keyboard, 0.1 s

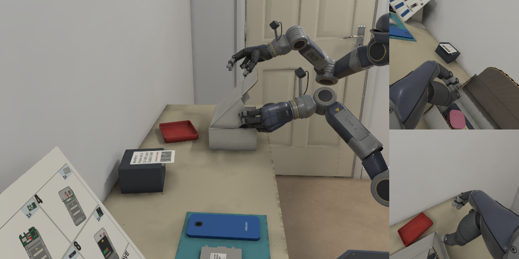R 152 292 1328, -66 66 -36, -58 -14 80, 70, tips 15 4 125, 24 89 125, 7 89 125, -10 41 66, -22 40 59. L 142 377 1046, -77 31 57, 60 1 80, 2, tips 16 -37 124, 24 -54 126, 6 -53 124, -10 -43 56, -22 -42 51. Base. Camera 1343, -1 37 93, 100 4 0

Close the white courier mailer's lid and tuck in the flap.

R> a8 r11 s8 i3 q2 l2 L> x1
